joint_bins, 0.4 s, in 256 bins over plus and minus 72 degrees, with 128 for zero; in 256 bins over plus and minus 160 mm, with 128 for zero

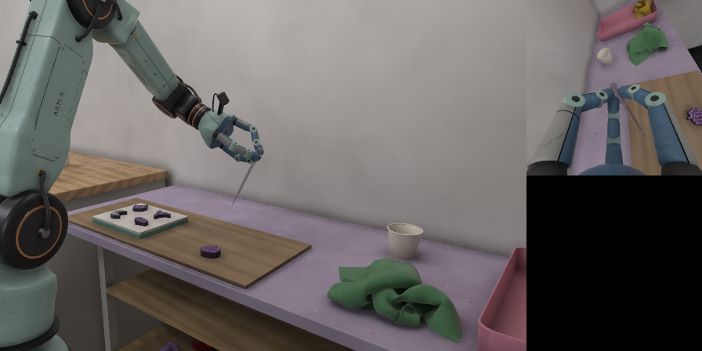R joints -23 5 110 -69 78 -89, 449 -55 203, 30 -83 -48, -66 18 -73, 5, tips 0 -9 144, 13 8 146, -6 2 144. Torso joints 149. Camera -215 -677 357, 72 65 -22, 67 -74 1

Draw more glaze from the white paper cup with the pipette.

153 132 121 121 107 119 0 128 128 128 128 128 128 128 128 128 128
